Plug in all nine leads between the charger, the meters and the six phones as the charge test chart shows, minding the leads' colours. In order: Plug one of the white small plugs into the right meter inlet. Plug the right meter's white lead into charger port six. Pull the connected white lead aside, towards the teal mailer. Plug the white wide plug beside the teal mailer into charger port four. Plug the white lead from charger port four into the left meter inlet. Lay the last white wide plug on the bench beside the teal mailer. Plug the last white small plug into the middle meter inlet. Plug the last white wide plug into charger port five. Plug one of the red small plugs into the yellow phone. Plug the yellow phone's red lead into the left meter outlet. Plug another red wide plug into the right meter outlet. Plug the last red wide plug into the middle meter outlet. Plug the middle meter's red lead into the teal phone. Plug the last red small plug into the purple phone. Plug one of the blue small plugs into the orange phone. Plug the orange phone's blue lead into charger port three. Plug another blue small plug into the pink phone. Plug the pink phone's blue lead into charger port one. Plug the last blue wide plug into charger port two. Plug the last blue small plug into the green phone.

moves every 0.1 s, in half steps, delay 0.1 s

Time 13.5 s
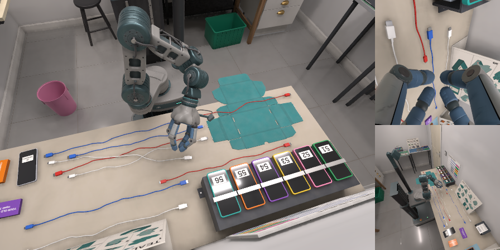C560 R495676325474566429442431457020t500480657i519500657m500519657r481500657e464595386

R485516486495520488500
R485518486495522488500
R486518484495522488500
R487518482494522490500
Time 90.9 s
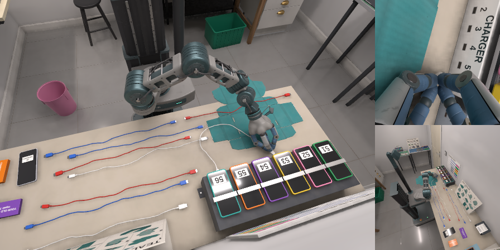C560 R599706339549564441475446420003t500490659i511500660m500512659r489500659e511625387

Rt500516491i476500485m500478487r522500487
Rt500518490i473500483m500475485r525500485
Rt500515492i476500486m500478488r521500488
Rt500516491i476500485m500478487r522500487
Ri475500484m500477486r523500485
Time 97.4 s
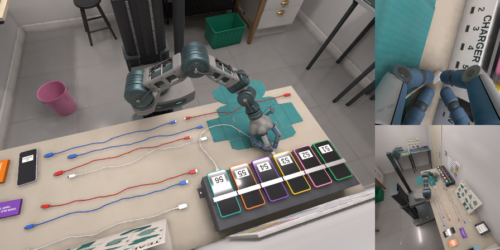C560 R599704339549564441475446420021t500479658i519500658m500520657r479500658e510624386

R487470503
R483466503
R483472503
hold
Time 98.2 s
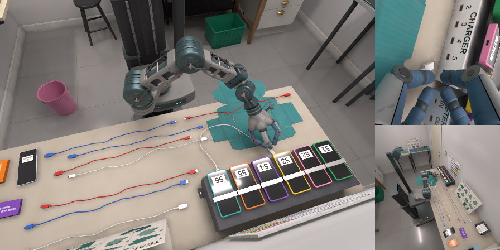C560 R596698340549564441475446420020t500480658i519500658m500520657r480500658e506619387

R515512501500516500500
R521520504500520500500
R521522504500522500500
R516526499500518500500
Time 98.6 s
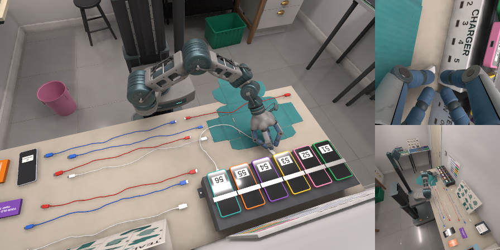C560 R599701340541565436464446424020t500481658i519500658m500520657r480500658e514625389

R513528497500510500500
R504524496
R501514498
R500508500
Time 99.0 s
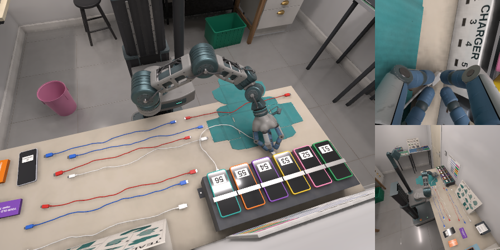C560 R601706339538565434461446425020t500481658i519500658m500520657r481500658e519628389

hold
hold
R500502500
Rt500499500
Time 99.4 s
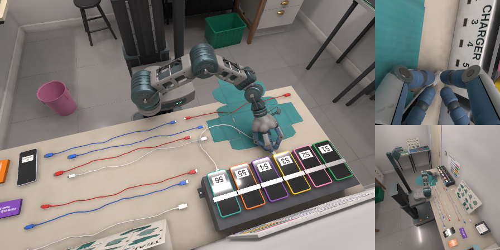C560 R601706339538565434461446425019t500481657i519500658m500520657r481500657e519629390

Rr498500500
hold
R500500500t500498501
R500496500r498500501
Rr498500501
R500496500r499500501
Rt500503500i497500500m500497500r503500500
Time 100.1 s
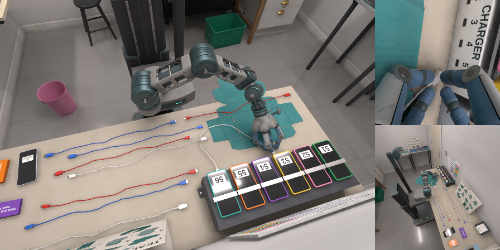C560 R601706339538565434461446425021t500480658i519500658m500520657r480500658e519628389

Rt500507497i491500496m500492496r509500496
Rt500515493i479500489m500480490r521500489
Rt500504498i495500498m500496498r505500498
Rt500506497i490500495m500491495r509500495
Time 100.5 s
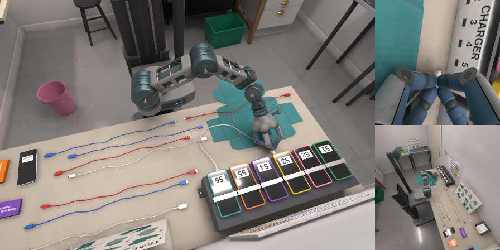C560 R601706339538565434461446425005t500488655i511500654m500512654r489500654e519628389

Rt500498501i501500501m500502501r498500501
Rt500499500i499500499m500499500r500500501
R500502500t500498501i502500501m500502501r498500501
R500506500m500501501r499500501
Rt500503499i495500498m500495498r505500498
Rt500508496i488500493m500488493r512500493
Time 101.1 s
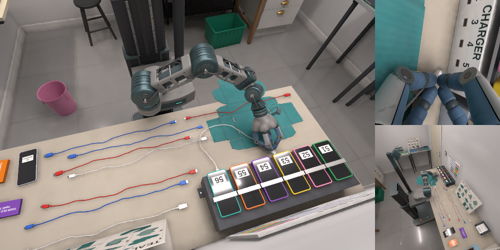C560 R601707339538565434461446425008t500486656i512500655m500513655r488500655e519629390

Rt500512493i482500489m500482489r518500489
Rt500520487i470500477m500470478r529500478
Rt500499503i502500504m500502504r497500504
Rt500498504r497500504
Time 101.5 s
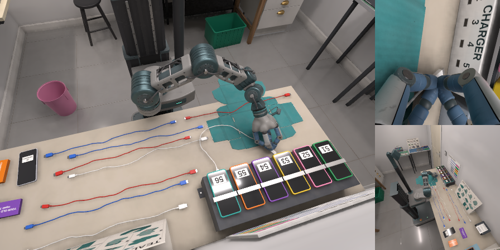C560 R601706339538565434461446425003t500489654i509500654m500511654r491500654e519629390

Rt500499503i501500503m500501503r498500504
Rt500504500i496500500m500496500r503500501
Rt500506500i495500500m500494500r505500500
Ri494500500r506500500
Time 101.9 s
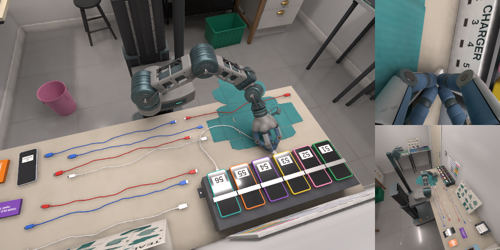C560 R601706339538565434461446425005t500488658i511500658m500512658r489500658e519629390

R497494501t500493499i509500499m500507499r492500499
R492478503t500492498r491500499
R486462506
R483458507
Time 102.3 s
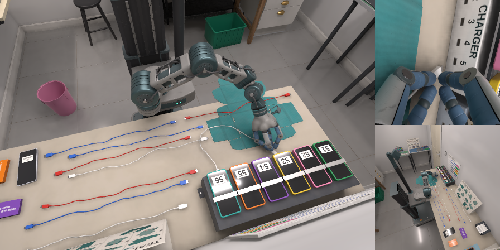C560 R599702340538564434461446425017t500482657i518500657m500518658r482500658e516626390

R486466506
R493482501
hold
R500500500
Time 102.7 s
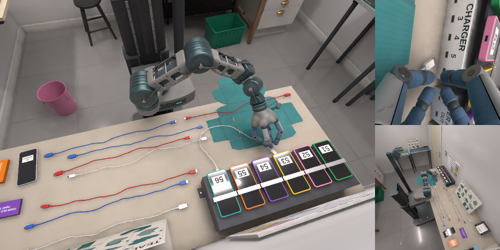C560 R597698340538565434461446425020t500481657i520500657m500519657r481500658e514623390

hold
Rt500502500i498500500m500498500r503500500
R501502498497496501500t500503498i494500497m500494497r507500497
R504508496497488501500t500501500i499500500m500499500r502500500
R508514493500478500500t500505498i492500496m500492496r508500496
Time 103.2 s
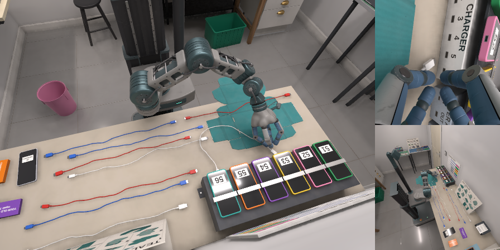C560 R597698340539564434463445425014t500483656i517500656m500516656r484500657e513623390

R511516492500472500500t500511495i483500491m500482491r518500490
R511522492500476500500t500499501i502500501m500502501r498500501
R510528494500482500500t500498501i501500501m500501501r500500501
R508528493502488501500t500496503i506500504m500505503r494500503
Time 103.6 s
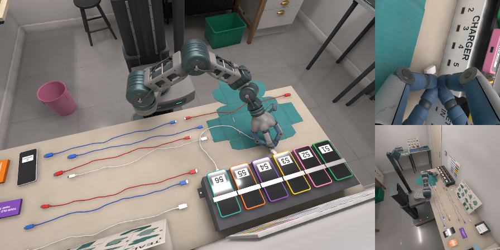C560 R600702339549564441476445420008t500486656i512500655m500513655r488500655e511623386

R504520493t500501500i499500500m500498499r502500499
R502512496501498498500t500499501i503500502m500503502r496500502
R500506500m500502501r497500501
hold
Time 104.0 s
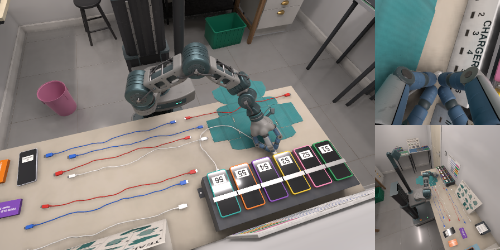C560 R601706338552564443479446419011t500485657i515500657m500515656r486500656e511624385

hold
Rt500502500i498500500m500499500r502500500
Rt500505500i495500500m500496500r504500500
R500500500r504500500
Rt500505500i495500500m500496500r504500500
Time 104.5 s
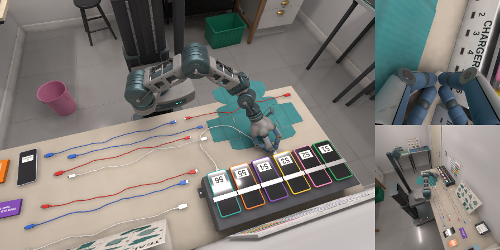C560 R601706338552564444479446419007t500488657i513500657m500513657r487500657e511624385

Rt500505500i495500500m500496500r505500500
Rt500505500i494500500m500495500r505500500
Rt500505500i493500500m500495500r506500500
Rt500505499i494500499m500494499r506500499
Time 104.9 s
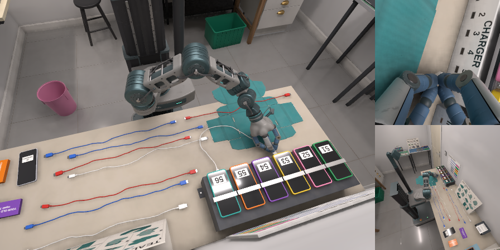C560 R601706338552564444479446419003t500490659i511500660m500512659r489500659e511624385

Rt500511494i484500491m500485492r514500492
Rt500519489i472500482m500474484r525500484
Rt500526482i461500470m500463472r536500472
Rt500532477i455500461m500457463r543500463
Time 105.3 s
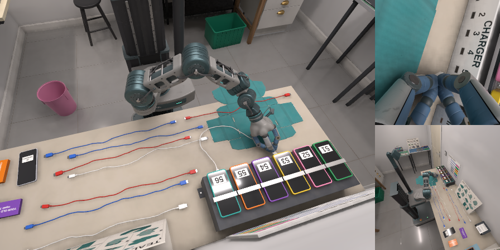C560 R601706338552564444479446419000t500491659i509500659m500509658r491500658e511624385

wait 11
R500498500
R500492500
R500486500
R495478502
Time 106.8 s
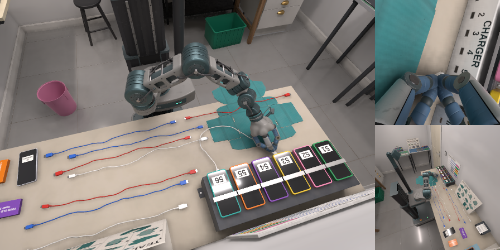C560 R601705338552564444479446419000t500492659i509500659m500509658r491500658e511623385

R490472502
R484466501
R481468502
R486480502
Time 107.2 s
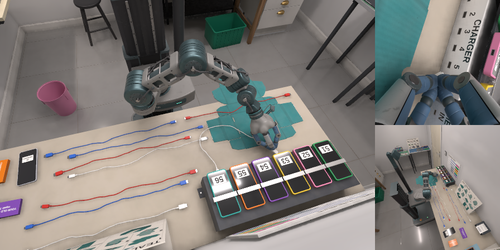C560 R599699338552564444479446419000t500492659i509500659m500509658r491500658e506619385

hold
R500500500
hold
hold
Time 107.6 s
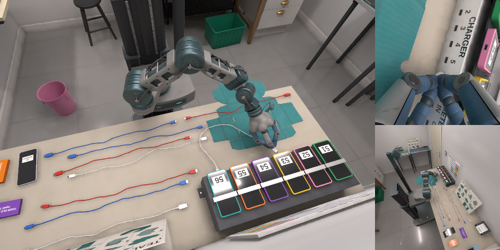C560 R597698339552564444479446419000t500492659i509500659m500509658r491500658e506618385

R502502501500508500500
R503504504500516500500
R504506506500524500500
R504506506500530500500
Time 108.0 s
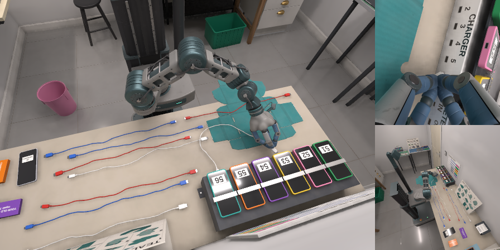C560 R598698339546564439471446421000t500492659i509500659m500509658r491500658e510620387

R504506506500532500500
R505506507498532499500
R504506506497532501500
R504508506499532502500
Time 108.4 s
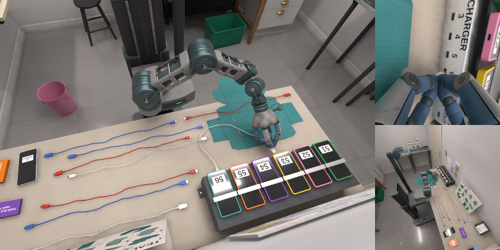C560 R598700340531564430454446430000t500492659i509500659m500509658r491500658e520626392

R504506506500526500500
R502504505500518500500
R499502502500510500500
hold
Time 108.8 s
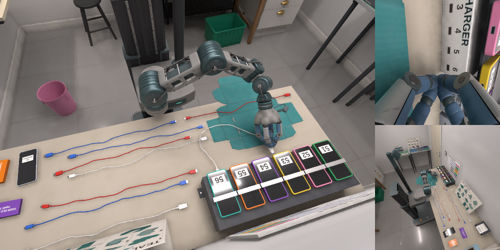C560 R598701341521565426444446437000t500492659i509500659m500509658r491500658e527629394

hold
hold
hold
R504502496
R510504489
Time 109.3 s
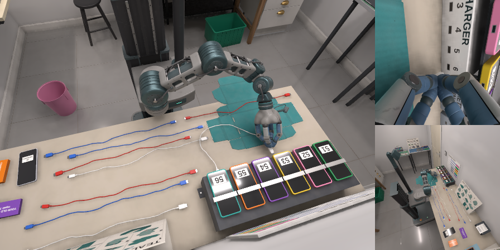C560 R598701341520564426444446437000t500492659i509500659m500509658r491500658e527630394

R513506487
R511504488
R507502490
R505500491
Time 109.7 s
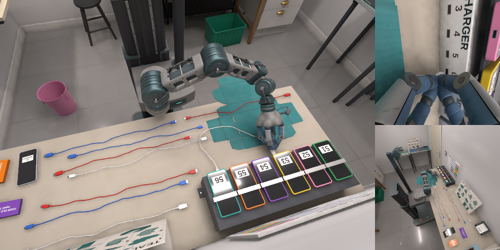C560 R601702338520564426444446437000t500492659i509500659m500509658r491500658e530631393

R502500492
R502500492
R502500492498500499500
R501500494e497508496
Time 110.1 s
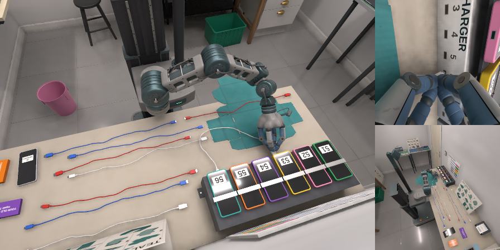C560 R601702336520564426444446437000t500492659i509500659m500509658r491500658e530631392

R501500494
R500500491
R503498490
R502500487
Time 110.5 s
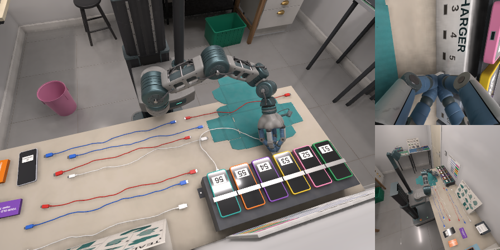C560 R601702336521564426444446437000t500492659i509500659m500509658r491500658e530632392

R501500489
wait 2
R502500487
R503500486
R503500481
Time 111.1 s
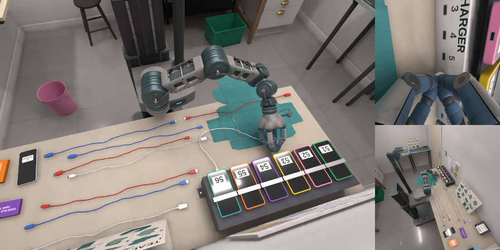C560 R602702336520564426444446437000t500492659i509500659m500509658r491500658e530632391

R504500479
R504500479
R503500477
R503502477
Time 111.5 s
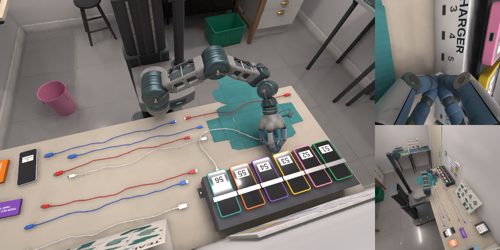C560 R602702335520565427445446437000t500492659i509500659m500509658r491500658e530632391

hold
R502500483
hold
hold
R501500489
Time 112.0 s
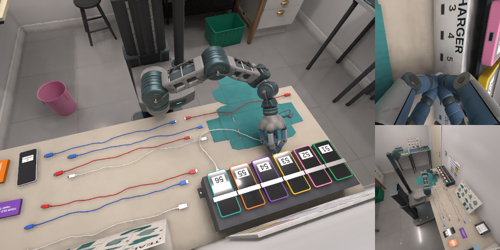C560 R602702334520565427445446437000t500492659i509500659m500509658r491500658e530632391

R500500496i457500463m500459465r542500464
R501500498t500522484i467500474m500469476r532500475
R500500500t500504494i490500490m500491491r509500491
Rt500490499i508500498m500508499r492500499
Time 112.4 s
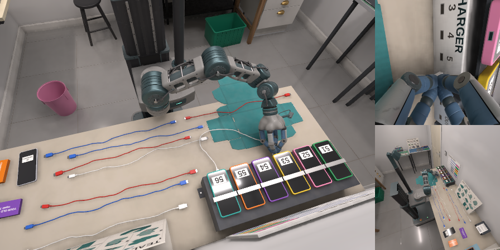C560 R602702334520564426444446437000t500491658i510500658m500510658r491500658e530632391

R499498502t500489500i510500499m500510500r490500500
R501494507t500491501
R498488513
R494478517
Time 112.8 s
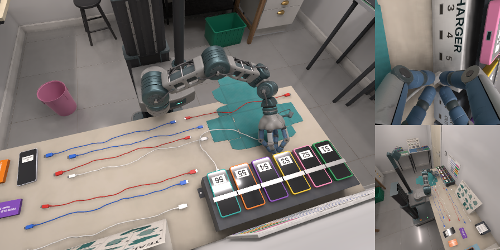C560 R602700335521564426444445438019t500481657i519500657m500519658r482500658e530632392

R485468521
R460458518
R436456517500498500500
R412460509
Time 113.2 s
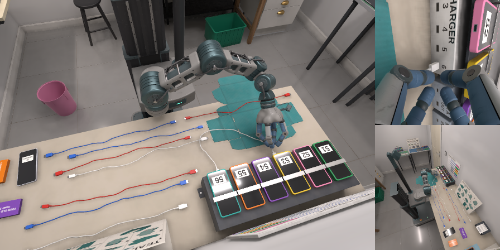C560 R594693340521564426444446437020t500481657i520500657m500519658r481500658e522625393

R400466508502498501500
R393474504501498503500
R388480500502498501500
R388486495500498500500
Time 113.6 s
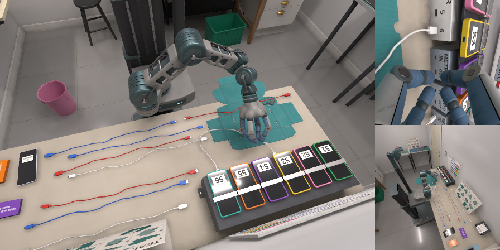C560 R573687341523564427446446436020t500481657i520500657m500519658r481500658e501614393

R387490492499496502500e408444496
R389496489501496503500e416440489
R390500483502498501500e419444484
R390506474502498501500e420458482
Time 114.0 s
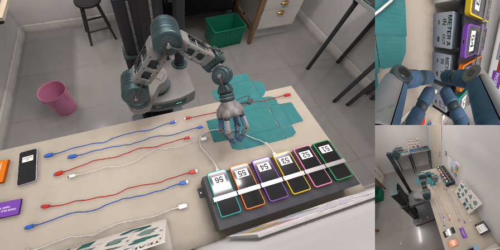C560 R549685338526563427448446434020t500481657i520500657m500519658r481500658e482602391

R392508466502498501500
R396514457501498503500
R403518458501498503500
R410522488
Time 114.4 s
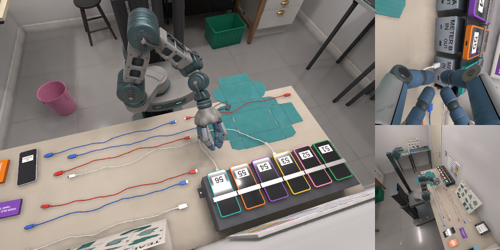C560 R528688330527564428450445433020t500481657i520500657m500520658r481500658e466597389

R416524525e445496524
R435520544500500500500e460500531
R459516542e480498521
R484510523
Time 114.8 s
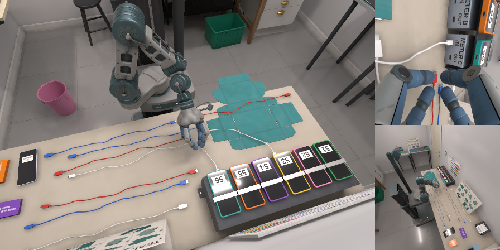C560 R514692337527564428450446433020t500481657i520500657m500520658r481500658e457597394

R496504507
hold
hold
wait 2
R514514498500496500500
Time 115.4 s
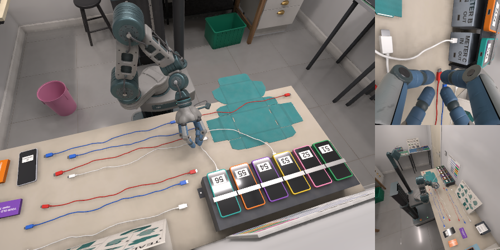C560 R513693338527564428450446433020t500481657i520500657m500520658r481500658e458597394

R529528497500492500500e535514502
R538538492500490500500e547520501
R538540492500490500500
R530540495500490500500
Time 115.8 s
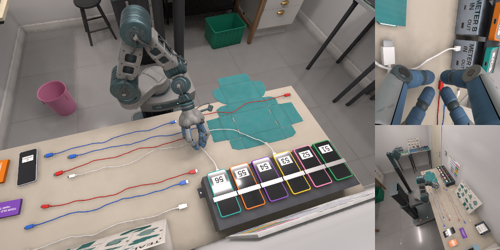C560 R519699337530564429453445430020t500481657i520500657m500520658r481500658e467600393

R519534498
R504526500
R500520500
R500512500
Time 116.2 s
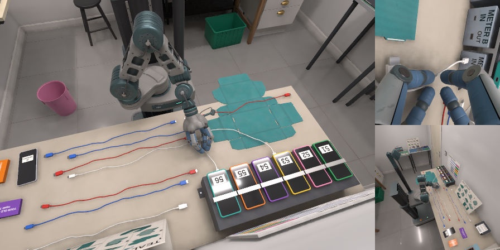C560 R523705336533564430456445429020t500481657i520500657m500520658r481500658e473603393

hold
hold
Rt500503501i495500500m500494500r506500500
hold
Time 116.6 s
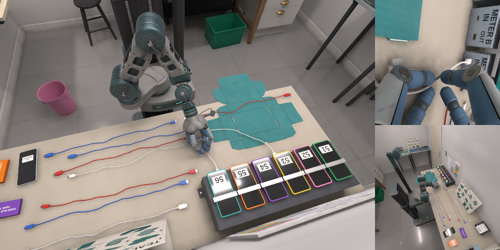C560 R523706336533564431456446429018t500482657i520500657m500519658r481500658e474603393

R498502499500500500500t500504501i495500500r506500500
Rt500505500i495500500m500494500r506500500
Rt500506500i495500500m500494500r507500500
Rt500507499i495500500m500494500r507500499
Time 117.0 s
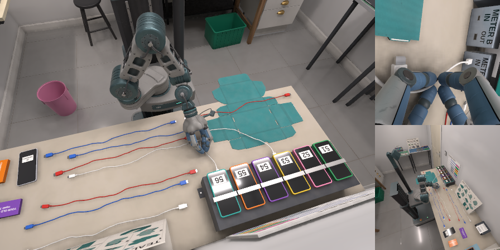C560 R523706336533564431456446429008t500486658i514500658m500513658r486500659e474604393

Rt500508499i494500500m500494500r508500499
Rt500504498i494500499m500492499r510500498
Ri492500499m500491499
Ri491500498m500491497r506500497
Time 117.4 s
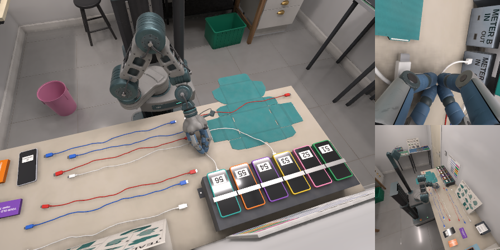C560 R523706336533564431456446429004t500487660i511500659m500510660r488500661e474604393

Ri490500498m500491497
Rt500511495i486500492m500483491r518500491
Rt500521488i470500479m500467478r534500479
Rt500530479i458500463m500455462r546500463
Rt500532478i456500461m500452458r548500459
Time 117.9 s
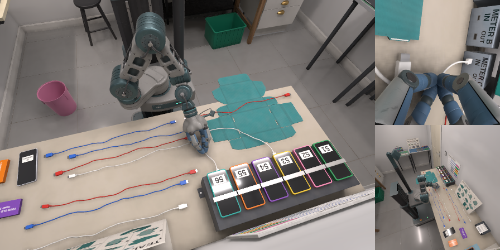C560 R523706336533564431456446429001t500489658i509500660m500509661r490500660e474604393

Rm500453458
hold
hold
hold
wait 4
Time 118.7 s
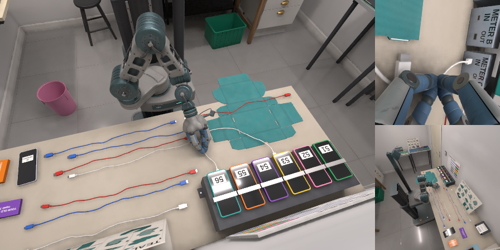C560 R523706336533564431456446429000t500490658i508500659m500509660r491500660e474604393

hold
R501490498
R501480498
R504470497500502500500
R506464496500508500500
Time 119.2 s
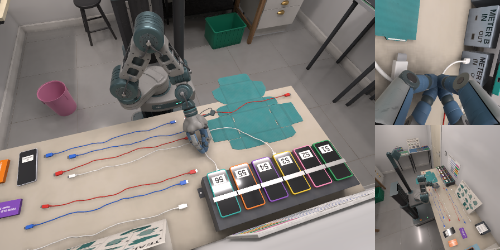C560 R523704336533564431456446429000t500490658i508500659m500509660r491500660e470602393

R516466495500516500500
R527476496500524500500
R532486498500532500500
R536494500500536500500e572518499
